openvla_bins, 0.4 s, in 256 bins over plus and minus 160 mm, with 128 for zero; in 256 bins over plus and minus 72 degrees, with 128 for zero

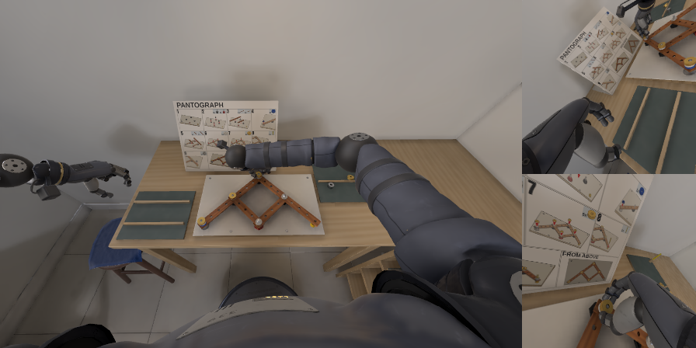R -11 -1 716, -1 60 80, 67 -59 45, 17, tips 16 31 124, 23 63 125, 7 65 125, -10 42 56, -22 42 51. L -475 48 577, 0 60 80, -56 66 -50, 41, tips 15 -19 124, 24 -75 125, 6 -75 125, -10 -40 65, -21 -39 59. Base. Head -9 53. Camera 640, 0 -61 -80

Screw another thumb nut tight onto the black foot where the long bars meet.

127 129 128 128 152 160 64 126 110 133 129 139 130 128 139 131 128 128 128 128 128 128 128 128 128 128 128 128 110 128 128 128 128 128 128 128 128 128 128 128 128 128 128 128 128 128 128 128 128
